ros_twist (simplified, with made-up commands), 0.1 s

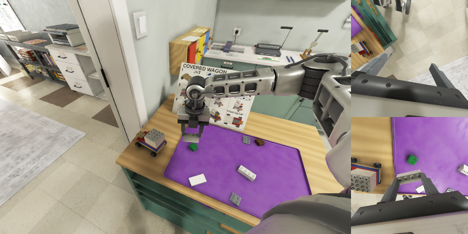R 428 -244 135, 0 0 -100, -51 -86 0, 56. L 359 291 422, 0 0 -100, 0 100 0, 110. Base. Head -24 42. Camera 117 -34 560, 68 -30 -67, -41 -91 0

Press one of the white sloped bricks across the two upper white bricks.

right_twist: {linear: {x: 0.110, y: 0.204, z: 0.045}, angular: {x: 0.03, y: -0.01, z: -0.55}}
right_gripper: {position: 0.046}
left_twist: {linear: {x: 0.000, y: 0.000, z: 0.000}, angular: {x: 0.00, y: 0.00, z: 0.00}}
left_gripper: {position: 0.110}
cmd_vel: {linear: {x: 0.000, y: 0.000}, angular: {z: 0.00}}
head: {pan: 0.00, tilt: 0.00}
